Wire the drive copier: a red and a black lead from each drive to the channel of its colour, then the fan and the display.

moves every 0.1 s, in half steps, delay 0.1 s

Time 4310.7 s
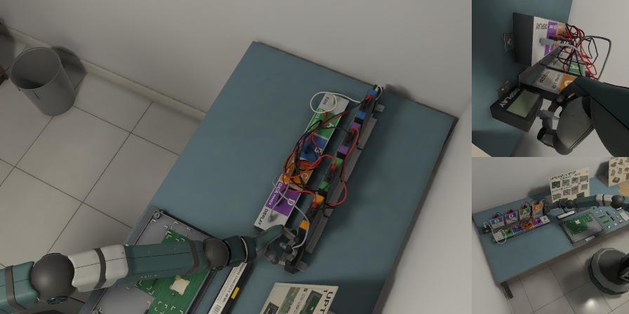C563 R514836347577552464544497590004t518533607i518559609m506544565e387767316

R502502500
hold
hold
R500504500
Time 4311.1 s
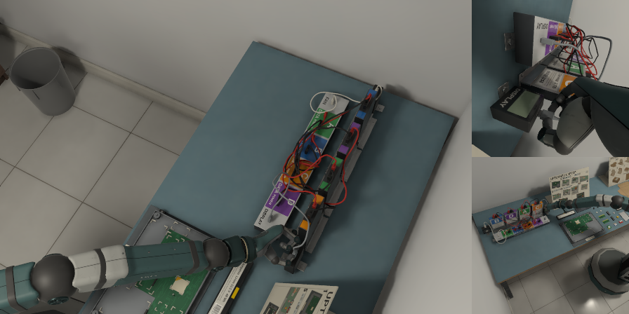C563 R514836347577552464544497590004t518533607i518559609m506544565e387768316

hold
hold
R498504500t501505498i501494497m500500499
R498504498i501493497m500501499
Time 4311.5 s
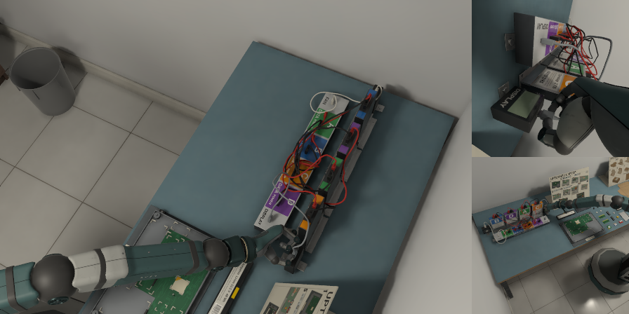C563 R514836347577552464544496590004t517533607i518559609m506544565e387768316

Rt501506497i501492496m500501498
R502504498t501507497
Ri502491495
hold
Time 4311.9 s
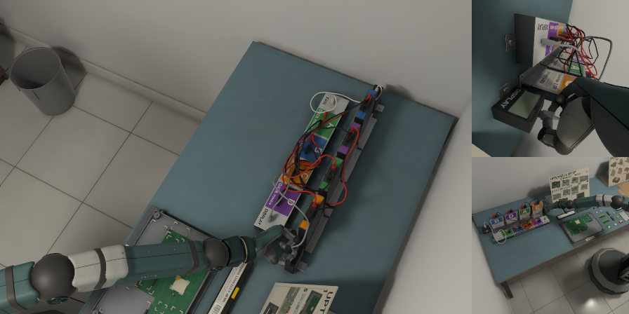C563 R514836347577552464544496590004t518533606i518559609m506545563e387768316

hold
hold
hold
R500500500
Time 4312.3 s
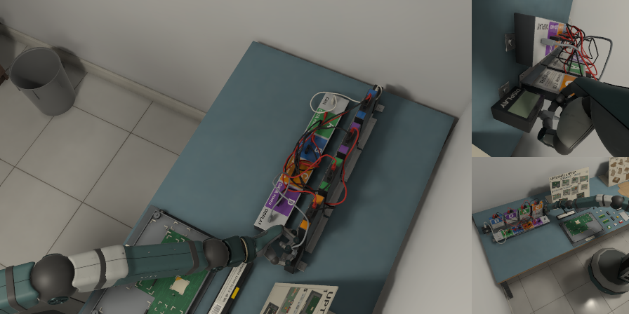C563 R514836347577552464544496590004t518533606i518559609m506545563e387768316

R500498500
R500496500i501492496
R500494498t501504498i501494497
Rt500503498i500495497
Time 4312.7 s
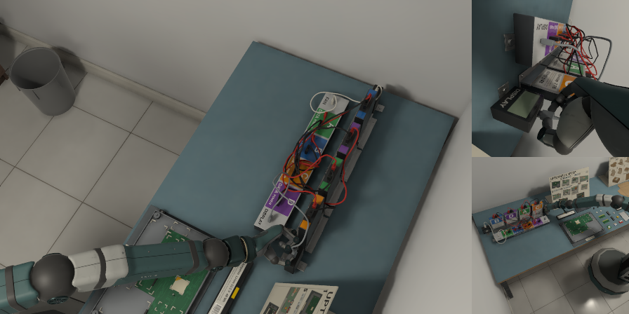C563 R514836347577552464544497590004t518533607i518559609m506545563e387767316

Rm500499501
R500498500
Ri501495498m500499502
hold
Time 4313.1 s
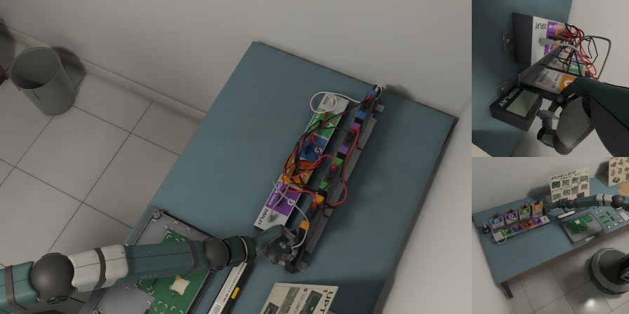C563 R514835347577552464544497590004t518533607i518559608m506544564e387766316

hold
hold
R500500500
R498500500
R498500500500500502500
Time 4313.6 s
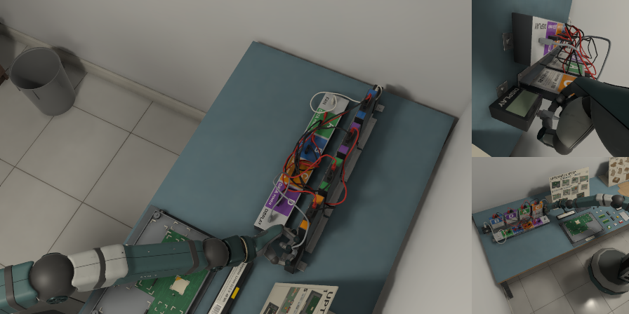C563 R514835347577552464544497590004t518533607i518559609m506544565e387766316

R498500502
R498502502
R500504500
hold
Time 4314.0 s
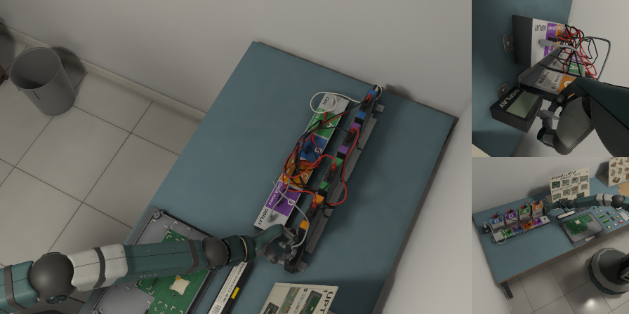C563 R514836347577553464544497590004t518533607i518559609m506544565e387766317

R500502498
hold
R500502500
hold
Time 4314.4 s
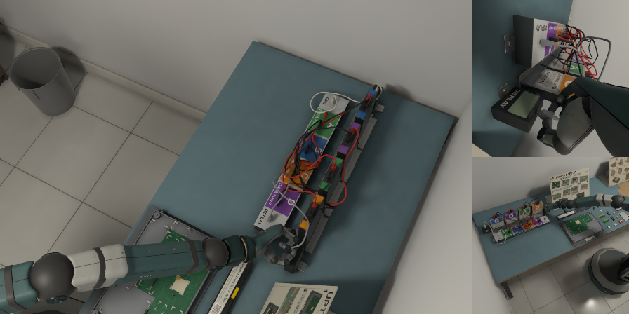C563 R514836347577553464544497590004t518533606i518559609m506544565e387766316

hold
R500498500
R500494498
hold
